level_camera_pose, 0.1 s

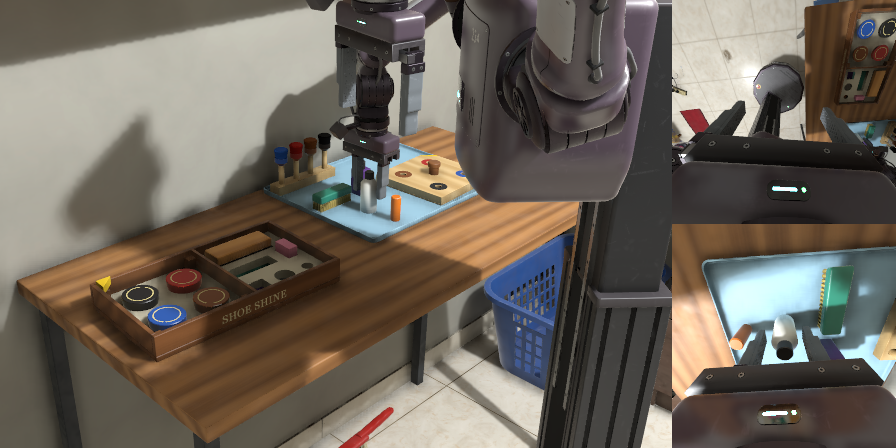R 74 680 1534, 0 100 0, -72 0 69, 52. L 51 315 940, 0 100 0, -56 0 83, 110. Base. Camera 734, 0 44 90, 100 -1 0
R519670634500600500428500569052 L513579485500600500444500583110 B500500500

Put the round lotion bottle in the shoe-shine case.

R519670633500600500428500569048
